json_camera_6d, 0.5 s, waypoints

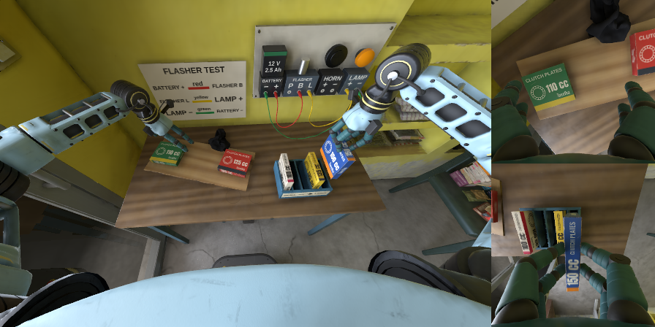R 296 -60 496, -1 56 83, 100 -5 4, 15, tips 18 -16 130, 19 15 130, -19 15 131, -19 -16 131. L -282 -98 639, 10 37 92, 87 42 -26, 112, tips 19 78 123, 19 -77 124, -19 -77 124, -19 77 124. Base. Head -4 56. Camera 619, 0 -55 -83
{"right": {"position": [0.296, -0.060, 0.496], "rotation": [-0.059, -0.830, 0.554, 0.998, -0.045, 0.038], "gripper": 0.015, "thumb": [0.018, -0.016, 0.130], "index": [0.019, 0.015, 0.130], "middle": [-0.019, 0.015, 0.131], "ring": [-0.019, -0.016, 0.131]}, "left": {"position": [-0.282, -0.098, 0.639], "rotation": [0.481, -0.832, 0.277, 0.871, 0.416, -0.263], "gripper": 0.112, "thumb": [0.019, 0.078, 0.123], "index": [0.019, -0.077, 0.124], "middle": [-0.019, -0.077, 0.124], "ring": [-0.019, 0.077, 0.124]}, "base": [0.000, 0.000, 0.000], "head": [-0.062, 0.982]}

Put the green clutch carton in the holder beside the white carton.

{"right": {"position": [0.296, -0.060, 0.496], "rotation": [-0.058, -0.830, 0.554, 0.998, -0.046, 0.036], "gripper": 0.000, "thumb": [0.018, 0.009, 0.117], "index": [0.019, -0.023, 0.105], "middle": [-0.019, -0.024, 0.104], "ring": [-0.019, 0.023, 0.105]}, "left": {"position": [-0.351, -0.088, 0.685], "rotation": [0.196, -0.823, 0.534, 0.981, 0.164, -0.107], "gripper": 0.112, "thumb": [0.019, 0.078, 0.124], "index": [0.019, -0.077, 0.124], "middle": [-0.019, -0.078, 0.124], "ring": [-0.019, 0.077, 0.124]}, "base": [0.001, 0.000, -0.001], "head": [-0.061, 0.980]}
